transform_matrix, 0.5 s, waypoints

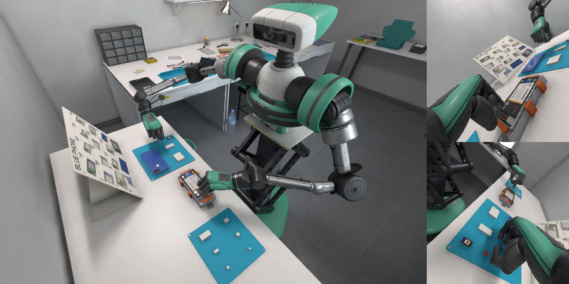R 460 -337 849, 0 6 -100, 0 100 6, 7, tips 17 31 106, 18 63 108, 6 43 75, -9 40 66, -21 39 59. L 457 59 864, 44 -36 -82, -63 52 -57, 0, tips 21 -44 80, 18 -45 123, 6 -44 74, -10 -40 66, -23 -39 60. Base. Camera 719 471 1527, -45 -60 -66, -81 59 2
right matrix: -1.000 -0.002 0.000 0.460 -0.002 0.998 0.058 -0.337 0.000 0.058 -0.998 0.849; gripper: 0.007; thumb: 0.017 0.031 0.106; index: 0.018 0.063 0.108; middle: 0.006 0.043 0.075; ring: -0.009 0.040 0.066; little: -0.021 0.039 0.059
left matrix: -0.638 -0.629 0.444 0.457 -0.770 0.524 -0.364 0.059 -0.004 -0.574 -0.819 0.864; gripper: 0.000; thumb: 0.021 -0.044 0.080; index: 0.018 -0.045 0.123; middle: 0.006 -0.044 0.074; ring: -0.010 -0.040 0.066; little: -0.023 -0.039 0.060
base: 0.000 0.000 0.000

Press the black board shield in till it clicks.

right matrix: -1.000 -0.002 -0.002 0.460 -0.003 0.999 0.054 -0.353 0.001 0.054 -0.999 0.845; middle: 0.006 0.043 0.074; little: -0.021 0.039 0.060
left matrix: -0.638 -0.629 0.444 0.457 -0.770 0.524 -0.363 0.059 -0.004 -0.574 -0.819 0.864; index: 0.018 -0.046 0.123; ring: -0.010 -0.040 0.067
